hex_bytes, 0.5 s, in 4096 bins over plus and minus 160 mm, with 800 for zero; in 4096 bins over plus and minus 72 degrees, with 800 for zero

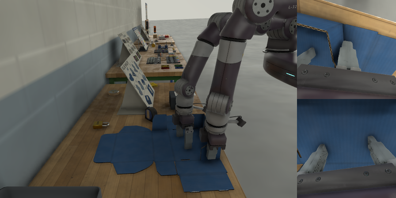R 127 491 847, 0 100 0, 19 0 -98, 92. L 201 468 695, 0 97 24, 2 24 -97, 0. Base. Camera 505, -1 34 94, 100 4 0

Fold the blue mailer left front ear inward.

8027F780080080080005E8D551D8AE78F8CB7FBFEC800800800
